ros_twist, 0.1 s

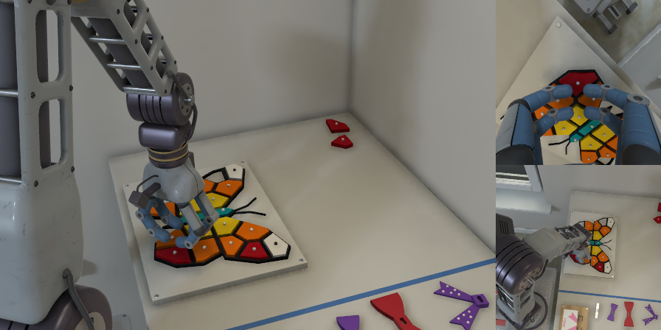R 517 289 842, 0 0 -100, -68 73 0, 14, tips 18 -15 130, 18 15 130, -18 15 130, -18 -15 131. Base. Camera 411 -519 1468, 23 82 -52, 95 -30 -5

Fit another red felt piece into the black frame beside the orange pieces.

twist: {linear: {x: 0.000, y: 0.000, z: 0.000}, angular: {x: 0.00, y: 0.00, z: 0.00}}
gripper: {position: 0.014}
thumb: {thumb_x: 0.000, thumb_y: 0.000, thumb_z: 0.000}
index: {index_x: 0.000, index_y: 0.000, index_z: 0.000}
middle: {middle_x: 0.000, middle_y: 0.000, middle_z: 0.000}
ring: {ring_x: 0.000, ring_y: 0.000, ring_z: 0.000}
cmd_vel: {linear: {x: 0.000, y: 0.018}, angular: {z: 0.00}}
